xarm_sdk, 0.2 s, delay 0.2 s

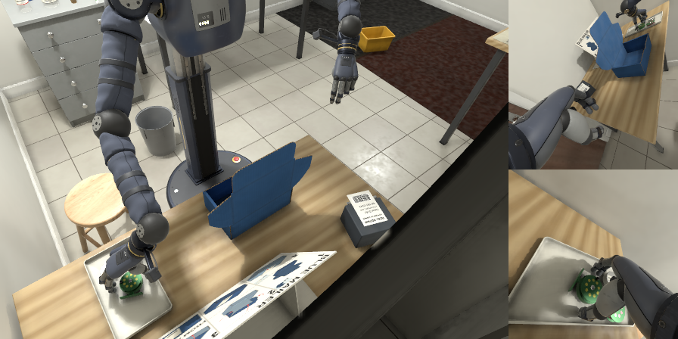R 532 -546 803, 0 0 -100, -29 -96 0, 76, tips 15 1 124, 24 92 126, 6 92 125, -10 40 66, -21 39 59. L 433 271 994, 13 -12 -98, -70 70 -18, 32, tips 15 -24 124, 24 -70 125, 6 -70 125, -10 -40 66, -21 -39 59. Base. Camera 991 -485 1665, -52 39 -76, 59 81 1
right.set_servo_cartesian([532.1, -545.6, 803.3, 179.9, 0.0, -16.8])
right.set_gripper_position(675)
right.move_thumb(14.7, 1.1, 124.3)
right.move_index(23.9, 92.3, 125.6)
right.move_middle(6.0, 92.3, 125.3)
right.move_ring(-9.7, 40.4, 65.6)
right.move_little(-21.5, 39.2, 59.5)
left.set_servo_cartesian([433.3, 271.0, 994.0, -169.9, 0.1, -135.1])
left.set_gripper_position(280)
left.move_thumb(15.2, -23.7, 124.4)
left.move_index(23.9, -70.2, 125.1)
left.move_middle(5.9, -70.5, 124.9)
left.move_ring(-9.8, -40.3, 65.6)
left.move_little(-21.5, -38.8, 59.3)
base.move(0.0, 0.0, 0.0)

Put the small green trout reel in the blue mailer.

right.set_servo_cartesian([532.2, -545.2, 801.3, 179.9, 0.0, -16.8])
right.move_thumb(14.8, 1.2, 124.4)
right.move_index(23.9, 92.5, 125.6)
right.move_middle(5.9, 92.5, 125.3)
right.move_ring(-9.7, 40.4, 65.7)
right.move_little(-21.0, 39.3, 59.0)
left.set_gripper_position(282)
left.move_thumb(15.3, -23.5, 124.9)
left.move_index(23.8, -70.6, 124.9)
left.move_middle(5.9, -70.6, 124.9)
left.move_ring(-9.8, -40.4, 65.4)
left.move_little(-21.3, -38.5, 59.9)
base.move(-0.2, 0.0, 0.0)
